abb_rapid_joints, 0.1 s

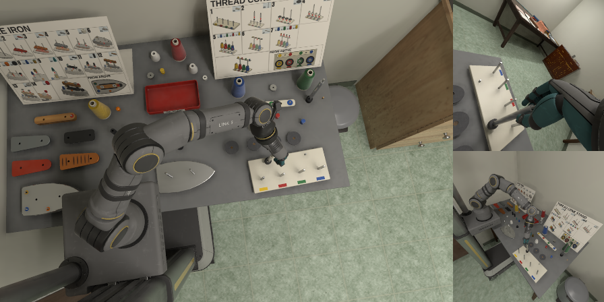R joints 41 45 -31 80 -18 59 96, 200 -489 172, 0 0 -100, -87 -50 0, 17, tips 13 25 105, 18 55 106, 4 54 106. Torso joints 595. Base. Camera 48 -312 1095, 19 -3 -98, -15 -99 0
MoveAbsJ [41.5,45.1,-30.7,79.5,-18.3,58.5,95.7], vmax, fine, tool0;
g_MoveTo 17.3;
Set_thumb [12.5,24.5,104.8];
Set_index [18.0,54.6,105.9];
Set_middle [3.6,54.3,105.6];
Set_torso [594.5];
Set_base [0.0,0.0,0.0];

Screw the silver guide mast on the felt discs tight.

MoveAbsJ [45.8,31.1,-25.3,100.1,-28.6,27.5,68.4], vmax, fine, tool0;
g_MoveTo 17.2;
Set_thumb [12.6,24.7,104.7];
Set_middle [3.6,53.9,105.3];
Set_base [0.0,0.1,0.0];
